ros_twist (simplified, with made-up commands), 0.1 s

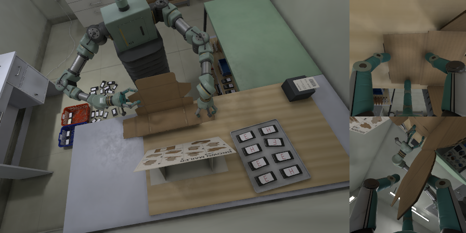R 492 -120 1016, 33 95 2, -94 32 -14, 41, tips 0 -28 147, 25 14 147, -24 14 146. L 656 218 866, 0 1 -100, 32 -95 -1, 84, tips 0 51 147, 43 -25 147, -43 -25 146. Base. Camera 1062 -12 1785, -44 4 -90, 36 92 -13

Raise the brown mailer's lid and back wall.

right_twist: {linear: {x: 0.056, y: -0.014, z: -0.001}, angular: {x: 0.01, y: 0.31, z: -0.09}}
right_gripper: {position: 0.039}
right_thumb: {thumb_x: 0.000, thumb_y: 0.000, thumb_z: 0.000}
right_index: {index_x: 0.000, index_y: 0.000, index_z: 0.000}
right_middle: {middle_x: 0.000, middle_y: 0.000, middle_z: 0.000}
left_twist: {linear: {x: 0.000, y: 0.000, z: 0.000}, angular: {x: 0.00, y: 0.00, z: 0.00}}
left_gripper: {position: 0.087}
left_thumb: {thumb_x: 0.000, thumb_y: 0.000, thumb_z: 0.000}
left_index: {index_x: 0.000, index_y: 0.000, index_z: 0.000}
left_middle: {middle_x: 0.000, middle_y: 0.000, middle_z: 0.000}
cmd_vel: {linear: {x: 0.000, y: 0.000}, angular: {z: 0.00}}
